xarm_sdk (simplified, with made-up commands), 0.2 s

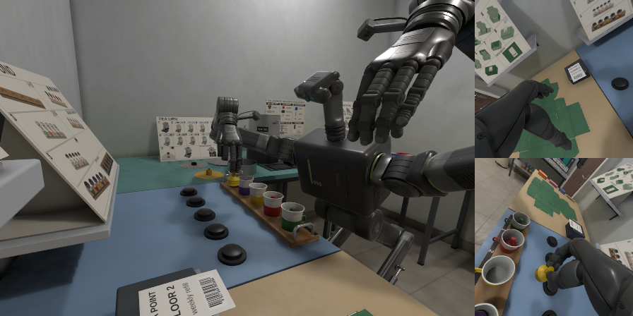R 480 -115 148, 5 7 -100, 44 90 8, 5, tips 15 36 125, 24 56 126, 6 56 125, -10 41 60, -22 40 55. L 516 300 303, 0 -1 -100, -100 0 0, 96, tips 15 12 123, 21 -106 124, 4 -106 125, -13 -107 122, -28 -104 102. Base. Camera 861 443 327, -56 -80 -21, -82 57 3
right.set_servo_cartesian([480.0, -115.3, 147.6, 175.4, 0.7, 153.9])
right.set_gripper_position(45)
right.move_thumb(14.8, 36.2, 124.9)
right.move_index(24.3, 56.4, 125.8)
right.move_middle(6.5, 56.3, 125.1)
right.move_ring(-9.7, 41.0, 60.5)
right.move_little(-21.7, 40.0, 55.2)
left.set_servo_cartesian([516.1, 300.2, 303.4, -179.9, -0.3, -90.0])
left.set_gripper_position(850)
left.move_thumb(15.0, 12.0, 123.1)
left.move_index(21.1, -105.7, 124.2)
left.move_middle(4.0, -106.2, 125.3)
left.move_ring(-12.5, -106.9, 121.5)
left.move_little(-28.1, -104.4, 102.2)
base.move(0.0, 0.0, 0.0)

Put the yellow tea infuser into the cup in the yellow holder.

right.set_servo_cartesian([429.8, -107.0, 147.7, 175.6, 0.2, 162.9])
right.set_gripper_position(3)
right.move_thumb(15.7, 42.1, 122.7)
right.move_index(23.2, 51.8, 124.4)
right.move_middle(6.3, 55.2, 124.6)
right.move_ring(-9.8, 41.0, 60.2)
right.move_little(-21.4, 40.0, 55.2)
left.set_servo_cartesian([515.8, 300.1, 303.6, -179.9, -0.4, -90.0])
